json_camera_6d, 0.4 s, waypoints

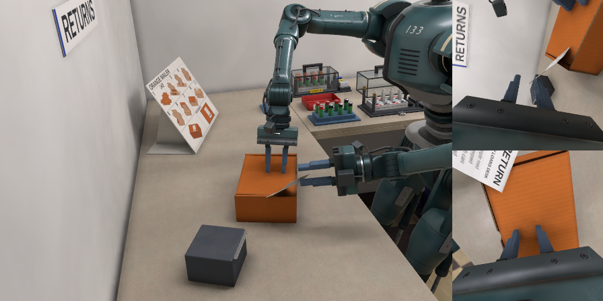R 142 51 1243, -2 97 23, -99 -6 15, 33. L 188 59 1049, -97 12 22, 20 89 40, 30. Base. Camera 681, -8 -90 -43
{"right": {"position": [0.142, 0.051, 1.243], "rotation": [-0.162, 0.225, -0.961, -0.987, -0.061, 0.152], "gripper": 0.033}, "left": {"position": [0.188, 0.059, 1.049], "rotation": [0.147, -0.431, 0.890, 0.196, 0.895, 0.401], "gripper": 0.030}, "base": [0.000, 0.000, 0.000]}

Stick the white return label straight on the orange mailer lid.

{"right": {"position": [0.140, -0.002, 1.233], "rotation": [-0.163, 0.231, -0.959, -0.986, -0.012, 0.165], "gripper": 0.077}, "left": {"position": [0.187, 0.059, 1.049], "rotation": [0.147, -0.431, 0.890, 0.196, 0.895, 0.401], "gripper": 0.030}, "base": [0.000, 0.000, 0.000]}
